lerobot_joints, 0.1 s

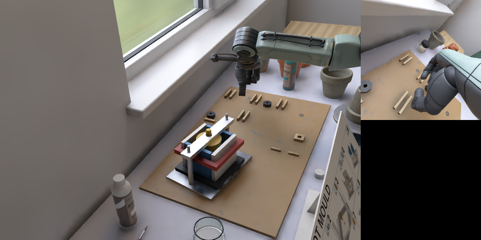R joints -6 17 78 -38 -93 84, 614 -68 855, -1 -1 -100, 15 -99 1, 15, tips 22 32 129, 23 79 130, 7 53 89, -13 48 80. Torso joints 753. Camera 320 1020 1478, 38 -75 -55, -91 -41 -7
{"j1.pos": -6.1, "j2.pos": 17.4, "j3.pos": 77.7, "j4.pos": -37.7, "j5.pos": -92.9, "j6.pos": 84.4, "grip.pos": 13, "thumb_x.pos": 22.4, "thumb_y.pos": 31.7, "thumb_z.pos": 128.7, "index_x.pos": 23.2, "index_y.pos": 78.6, "index_z.pos": 130.5, "middle_x.pos": 7.4, "middle_y.pos": 52.6, "middle_z.pos": 89.5, "ring_x.pos": -13.3, "ring_y.pos": 48.5, "ring_z.pos": 80.1, "t1.pos": 752.8}

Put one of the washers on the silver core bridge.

{"j1.pos": -1.6, "j2.pos": 20.2, "j3.pos": 70.1, "j4.pos": -37.6, "j5.pos": -91.8, "j6.pos": 91.0, "grip.pos": 11, "thumb_x.pos": 22.4, "thumb_y.pos": 32.7, "thumb_z.pos": 128.7, "index_x.pos": 23.2, "index_y.pos": 79.6, "index_z.pos": 130.5, "middle_x.pos": 8.4, "middle_y.pos": 52.6, "middle_z.pos": 89.5, "ring_x.pos": -13.3, "ring_y.pos": 48.5, "ring_z.pos": 79.0, "t1.pos": 752.8}
